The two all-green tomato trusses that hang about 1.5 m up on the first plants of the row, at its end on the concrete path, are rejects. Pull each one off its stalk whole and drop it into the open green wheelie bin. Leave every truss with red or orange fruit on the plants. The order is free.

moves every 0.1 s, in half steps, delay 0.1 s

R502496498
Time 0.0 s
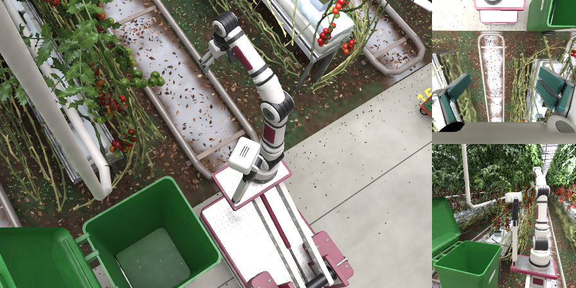C567 R542859485499600500416500446120e595843432

R498492496502496504500
R493484489503490510500
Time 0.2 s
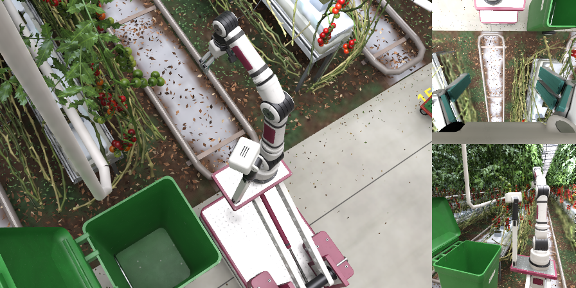C567 R542858485498600501417499445120e595843432

R488476483504482517500
R482470482506476521500
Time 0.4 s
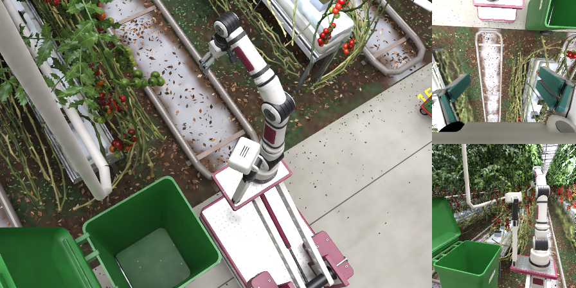C567 R540856483492600502421495439120e596843430

R478466479506474523500
R478466478505474525500
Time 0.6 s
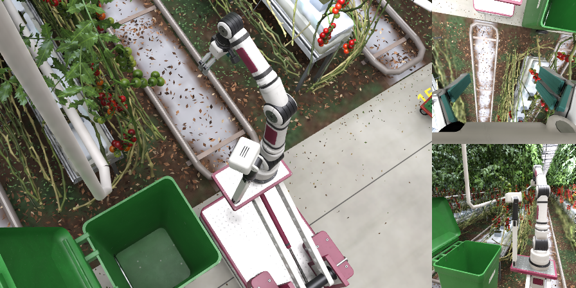C567 R538853481484599503428490432120e598843429

R478466478505474525500
R480466478507474525500
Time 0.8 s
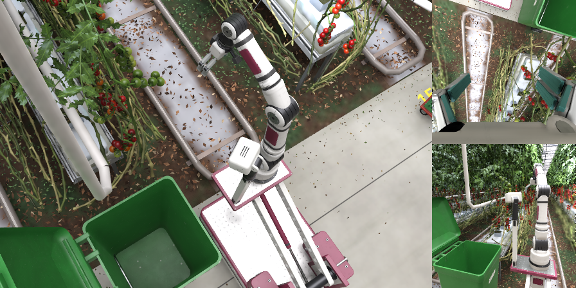C567 R535849479475597503436485425120e600842427

R478466478507474527500
R480466478505474527500
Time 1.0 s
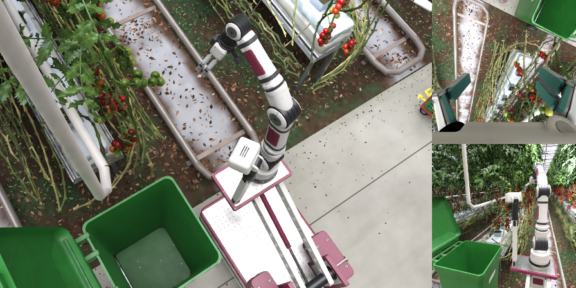C567 R533846476465594502446482418120e602842425

R480466480505474525500
R478464479505474525500
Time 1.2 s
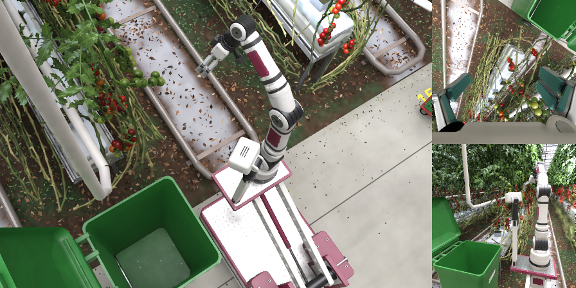C567 R530842474456590500456479413120e603842424

R478466478505476525500
R480466478507476525500
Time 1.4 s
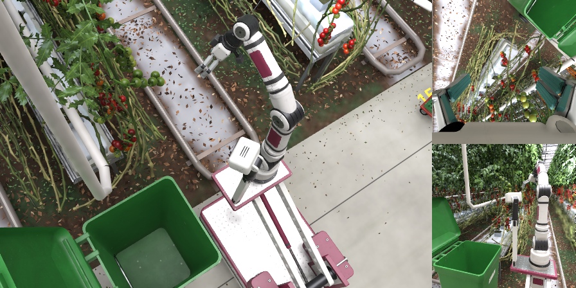C567 R528839472448586497466477409120e604842423

R481464476507474525500
R478466478505474525500
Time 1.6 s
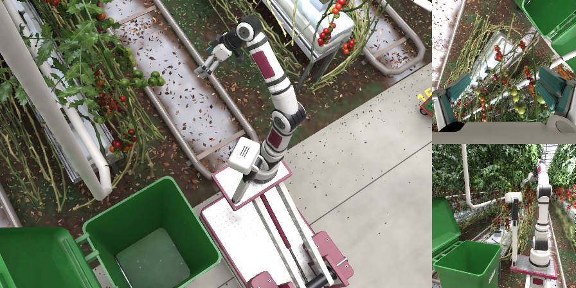C567 R525835470441581494478477405120e605842422

R478466478505474525500
R480466478505474525500
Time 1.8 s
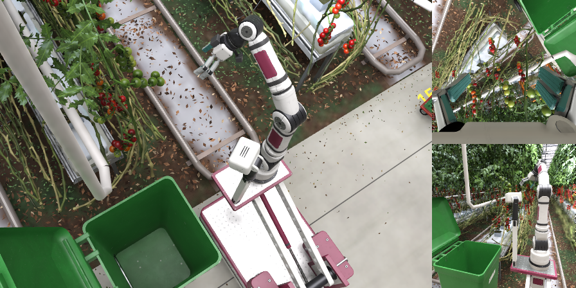C567 R523832467435575490489478403120e605842422

R481464476505474525500
R479464476507474525500
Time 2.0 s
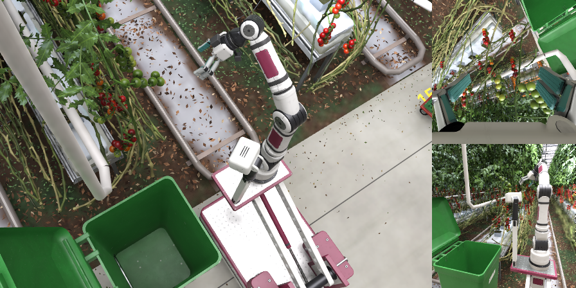C567 R520828465429569485501480402120e605842422

R478466478507474525500
R480466478505474525500
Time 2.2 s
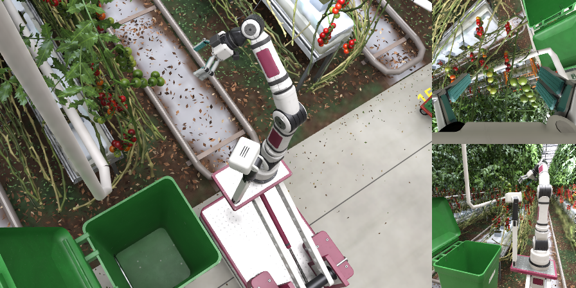C567 R518825463425563479513483402120e605842423

R481466476505474525500
R481466476505474525500
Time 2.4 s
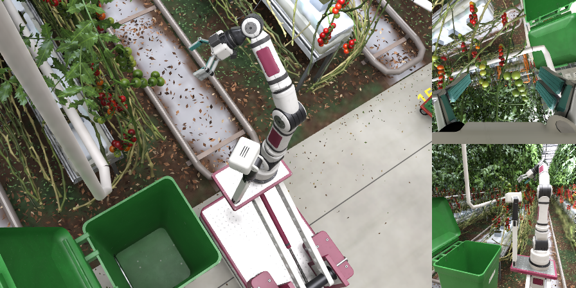C567 R515821460422557473524487404120e605842423

R480466478505474525500
R480466478505474525500
